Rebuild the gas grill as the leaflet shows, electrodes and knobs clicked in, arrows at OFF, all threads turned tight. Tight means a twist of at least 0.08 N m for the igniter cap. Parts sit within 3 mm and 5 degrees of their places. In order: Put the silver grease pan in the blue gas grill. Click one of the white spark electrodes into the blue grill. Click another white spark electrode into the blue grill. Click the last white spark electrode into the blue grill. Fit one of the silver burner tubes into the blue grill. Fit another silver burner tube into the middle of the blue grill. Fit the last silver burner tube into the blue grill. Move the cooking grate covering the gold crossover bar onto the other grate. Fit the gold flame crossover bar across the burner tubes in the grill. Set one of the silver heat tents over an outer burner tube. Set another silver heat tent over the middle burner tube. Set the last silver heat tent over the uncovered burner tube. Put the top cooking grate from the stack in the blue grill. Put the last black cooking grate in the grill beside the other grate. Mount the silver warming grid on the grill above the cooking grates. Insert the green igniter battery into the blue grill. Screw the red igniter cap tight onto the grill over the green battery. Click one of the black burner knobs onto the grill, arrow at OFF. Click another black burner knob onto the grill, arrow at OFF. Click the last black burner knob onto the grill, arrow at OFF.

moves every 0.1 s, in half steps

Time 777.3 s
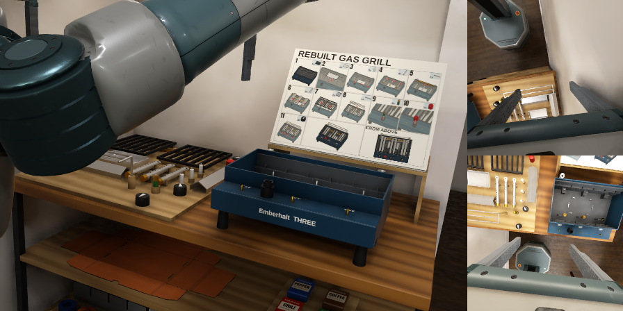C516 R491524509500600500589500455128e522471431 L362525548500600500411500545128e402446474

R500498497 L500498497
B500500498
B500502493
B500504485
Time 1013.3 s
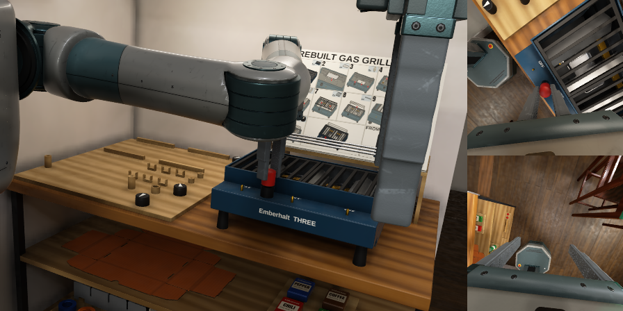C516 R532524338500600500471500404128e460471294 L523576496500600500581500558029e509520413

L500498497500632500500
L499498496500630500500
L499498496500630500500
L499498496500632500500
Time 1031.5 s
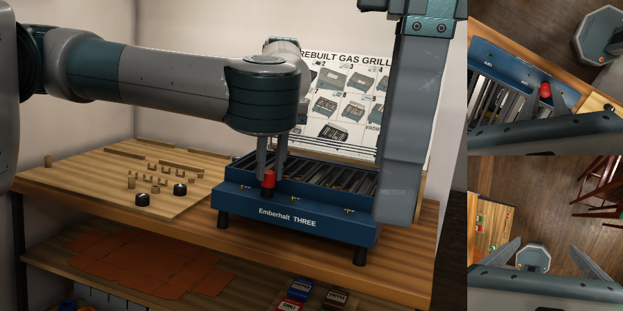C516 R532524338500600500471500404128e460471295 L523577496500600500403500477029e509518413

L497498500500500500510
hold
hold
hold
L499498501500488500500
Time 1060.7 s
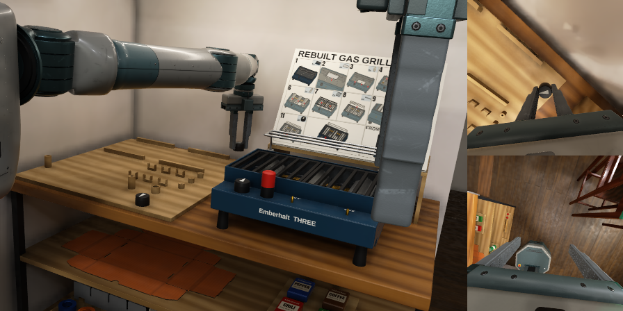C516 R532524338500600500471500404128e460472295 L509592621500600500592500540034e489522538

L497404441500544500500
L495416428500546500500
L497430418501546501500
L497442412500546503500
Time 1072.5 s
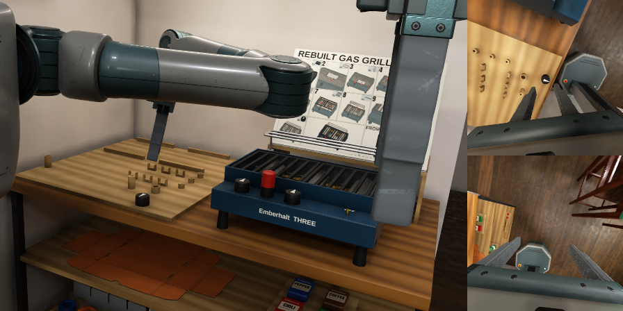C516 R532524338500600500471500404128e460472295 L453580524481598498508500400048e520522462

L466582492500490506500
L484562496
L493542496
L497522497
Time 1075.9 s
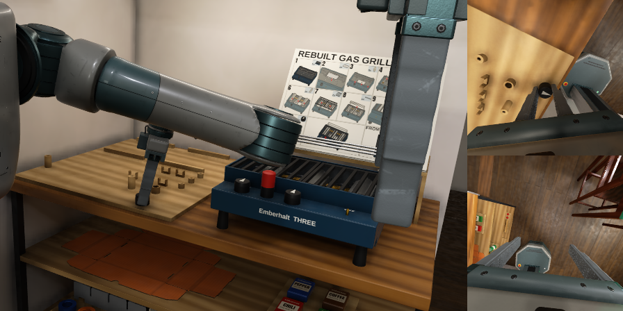C516 R532524338500600500471500404128e460472295 L449606523480598497515500401035e517544461

L501440499500482500500
L507426499500470500500
L516418499500462500500
L525418497500456500500
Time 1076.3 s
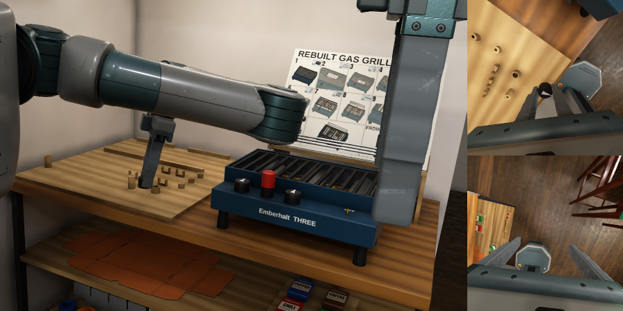C516 R532524338500600500471500404128e460472295 L452593523481598493532500405035e519534464

L535424498500456500500
L544430501500454500500
L552438501500454500500
L558446501500454500500
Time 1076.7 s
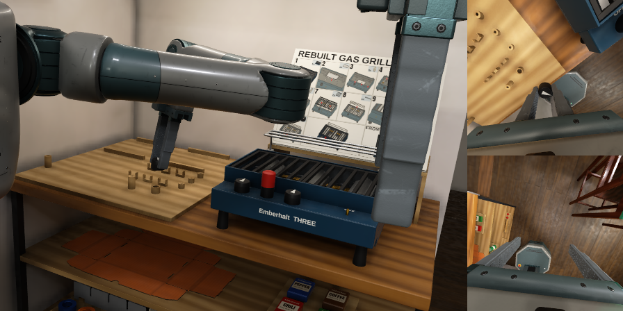C516 R532524338500600500471500404128e460472295 L460582523483598488557500418035e520524464

L562456500500456500500
L565462500500456497500e501462479
L568470500500456497500e500448477
L568474500500454497500e500452477
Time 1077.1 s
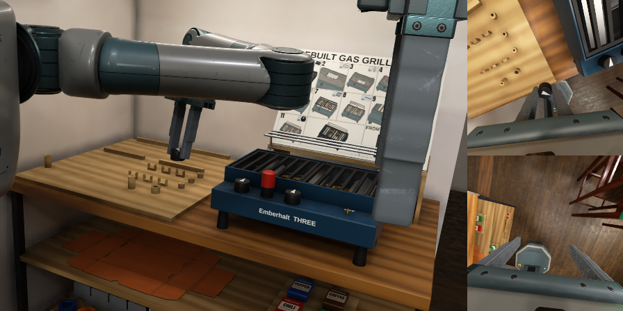C516 R532524338500600500471500404128e460471295 L472576523487598484577500436035e520517461

L568478497500454500500e497448475
L568482497500454500500e497450472
L569484495501456499500e496458473
L569488495501456499500e494462480
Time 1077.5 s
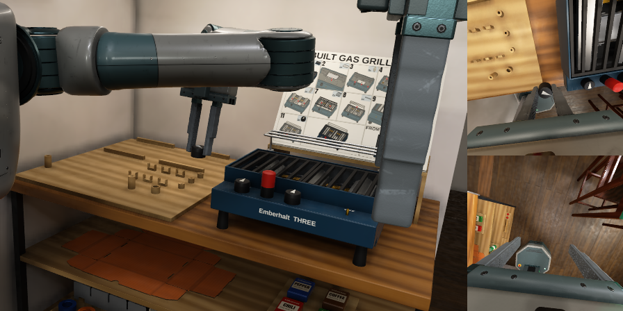C516 R532524338500600500471500404128e460472295 L484573523491598481591501459035e520508457

L568490494500454497500e496462476
L566494493500454497500e496472479
L566494490500454497500e497486475
L565496488501456499500e496482470
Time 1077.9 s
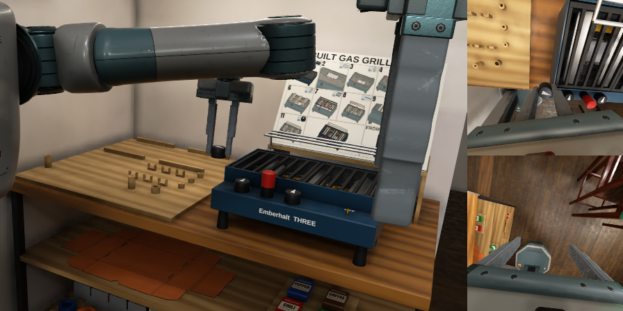C516 R532524338500600500471500404128e460472295 L496572521497598480599500486035e519503454

L566498487500456500500e493468473
L565498486500454500500
L565496483500454497500
L564496481500454497500
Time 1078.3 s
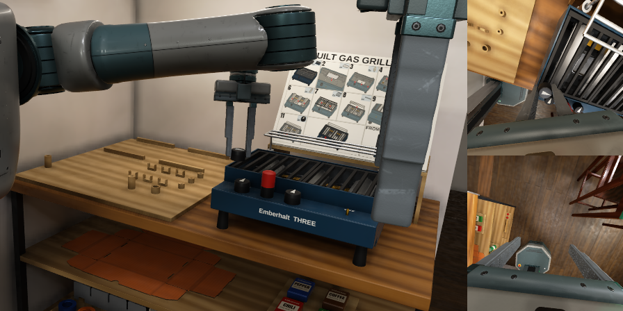C516 R532524338500600500471500404128e460472295 L508572519502598480599500513035e518499450

L564496478500456497500
L562498474500456500500
L561498473500454500500
L561498470500454500500
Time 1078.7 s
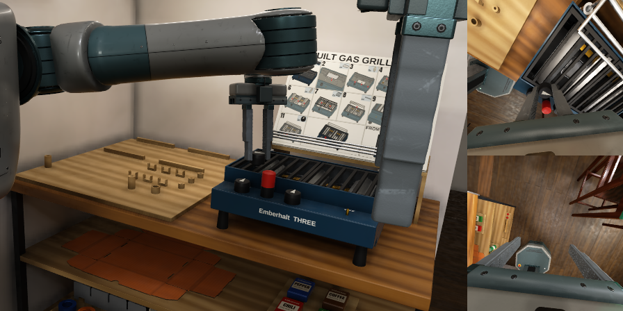C516 R532524338500600500471500404128e460472295 L519572515508598481592500539035e517500444

L558498470500454497500
L558498467500456497500
L558498464500456497500
L558496462500456500500
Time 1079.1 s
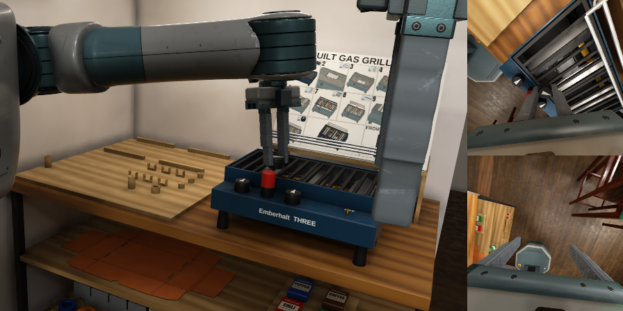C516 R532524338500600500471500404128e460472295 L530572509513598484578500563035e516502436

L556496460500454500500
L555498459500454500500
L555498456500454497500
L554498454500456497500
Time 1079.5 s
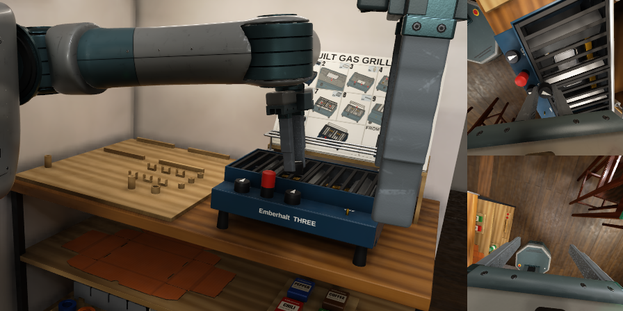C516 R532524338500600500471500404128e460472295 L540572502517598489558500582035e514503427

L553498452500456497500
L552498447500456500500
L553498446500454500500
L553498443499454499500
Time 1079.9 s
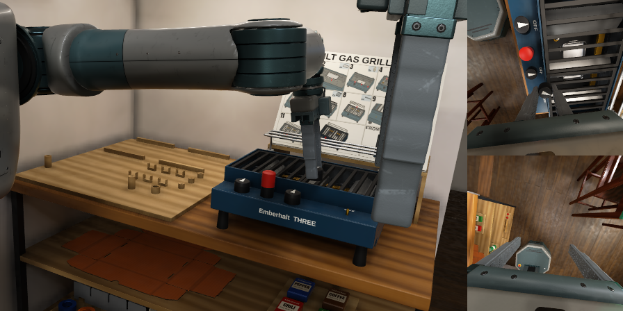C516 R532524338500600500471500404128e460472295 L549572493519598494534500594035e510505418

L553498443499454499500
L553498440499456499500
L555500439500456497500
L551506440500458497500
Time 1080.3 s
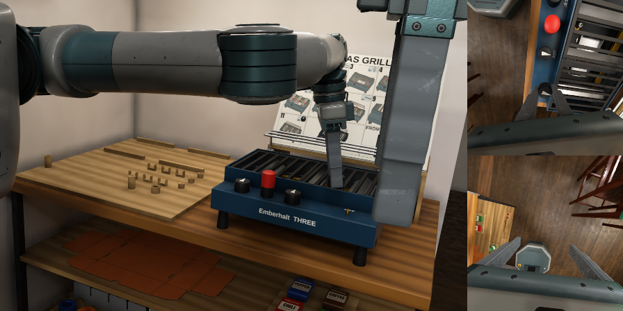C516 R532524338500600500471500404128e460472295 L559572482520598499507500600035e506507409

L541520450500464497500
L528530466500470500500
L514534483
L504532493
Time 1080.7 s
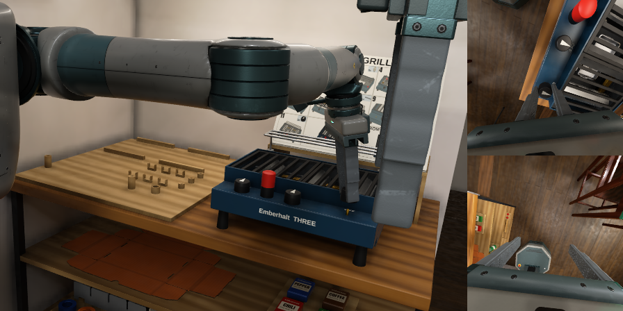C516 R532524338500600500471500404128e460472295 L564578476520598503491499600035e503511404

L500520500499498499500
L499508501
hold
hold
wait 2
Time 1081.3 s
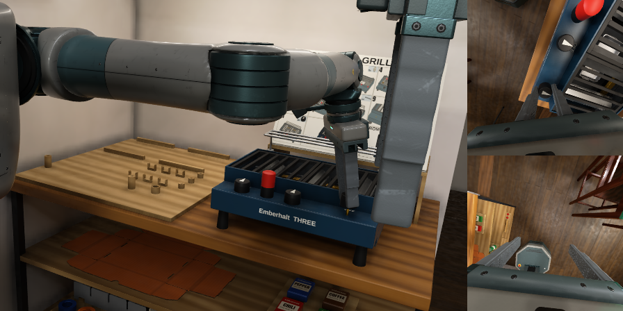C516 R532524338500600500471500404128e460472295 L564580476521598502490500600035e503513404

hold
L497500500
L497504500
L497508500
L499510501
L499512501
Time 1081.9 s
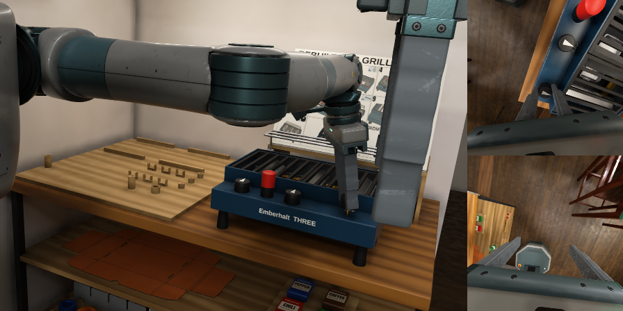C516 R532524338500600500471500404128e460472295 L564581476521598502490500600035e503513404

L499512501
L497510500
L497510500
L497510500
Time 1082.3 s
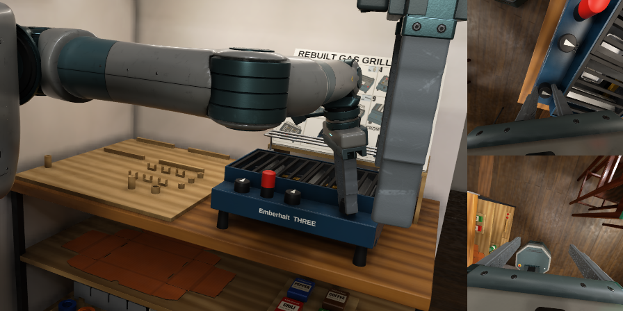C516 R532524338500600500471500404128e460472295 L564583476521598502490500600035e503515404

L497508500
L497508500
L497506500
L497506500
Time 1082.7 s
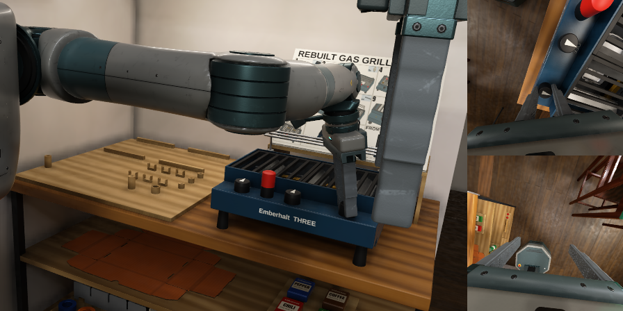C516 R532524338500600500471500404128e460472295 L564585476521598502490500600035e503516404

L497508500
L497512500
L497514500
L497516500
L497520500
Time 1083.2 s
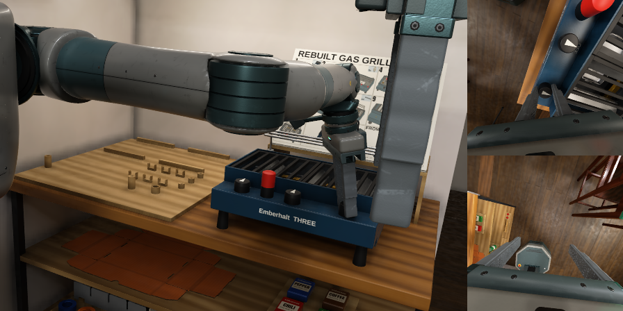C516 R531524338500600500471500404128e460472295 L564585476522598502490500600035e503516404

L497522500
L497524500
L499500501500500500500
L497500500500500503500
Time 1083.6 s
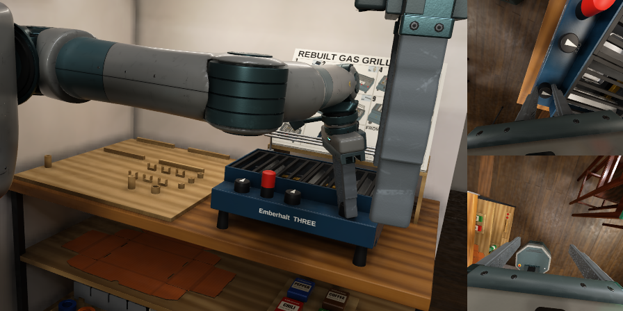C516 R531524338500600500471500404128e460472295 L564585476522597503490500600035e503516404

hold
hold
hold
hold
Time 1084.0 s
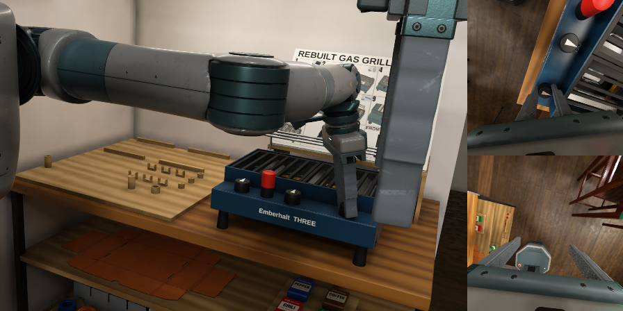C516 R532524338500600500471500404128e460472295 L564585476521598503490499600035e503516404

L496498499499500501500
L496496499
hold
L496494499
hold
hold
L497498500500500500500
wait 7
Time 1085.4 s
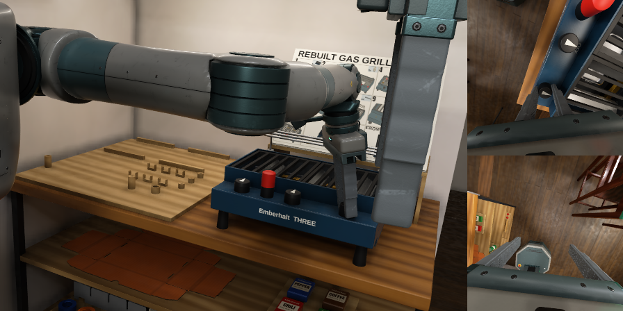C516 R532524338500600500471500404128e460472295 L564585476521598503490500599035e503516404

L497498500500500500510
L497498500500500500507
L499494501
L497482500
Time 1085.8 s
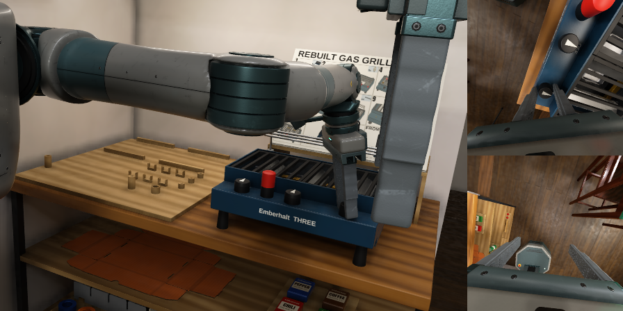C516 R532524338500600500471500404128e460472295 L564585476521598503490499600042e503516404

L497464500499500501500
L497442500
L499422501500500500522
L497402500500500500500
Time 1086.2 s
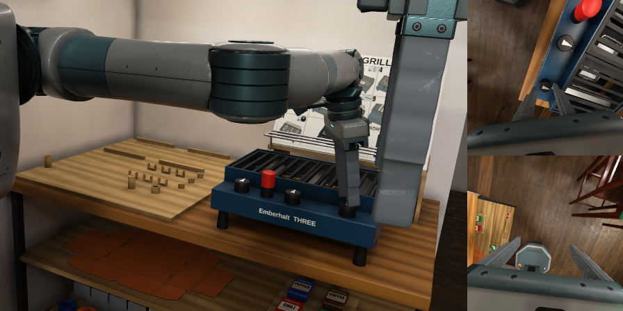C516 R532524338500600500471500404128e460472295 L564577476520598502490500600056e503511404

L499386499
L499382499
L497388500
L497404500
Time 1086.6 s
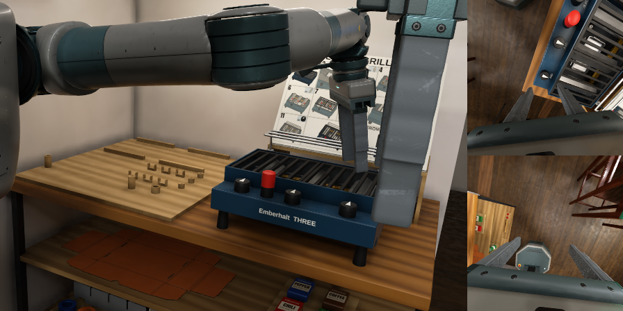C516 R532524338500600500471500404128e460472295 L564557476521598502490500600064e502500405

L497422500
L497450497
L496472496
hold
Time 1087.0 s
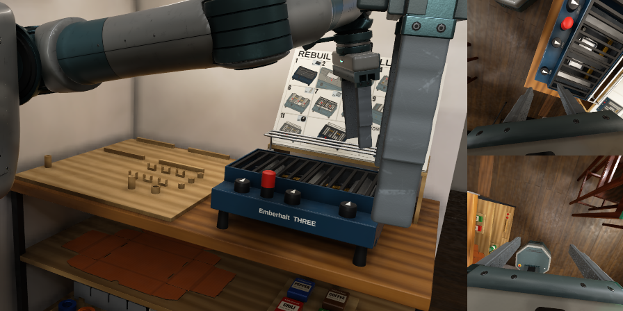C516 R532524338500600500471500404128e460472295 L564547476520598502490500600064e502495406

hold
hold
hold
hold
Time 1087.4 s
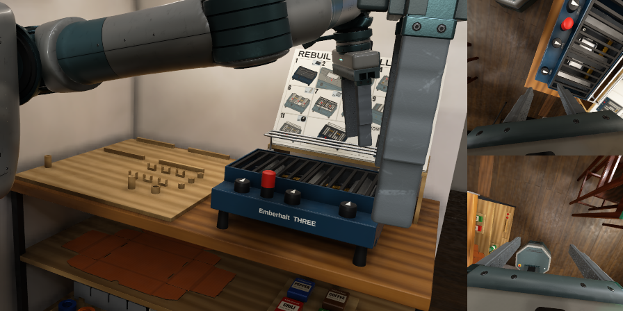C516 R532524338500600500471500404128e460472295 L564547476520598502490500600064e501495406

hold
hold
hold
hold
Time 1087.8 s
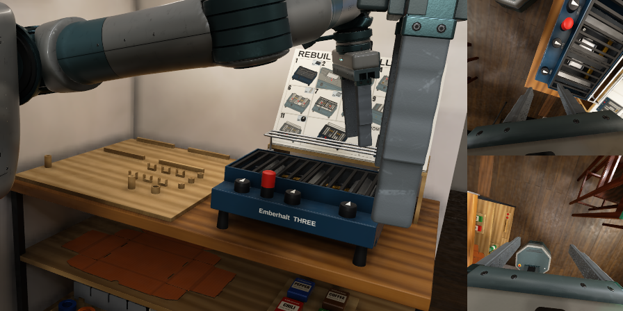C516 R532524338500600500471500404128e460472295 L564547475520598502490500600064e501495406

done
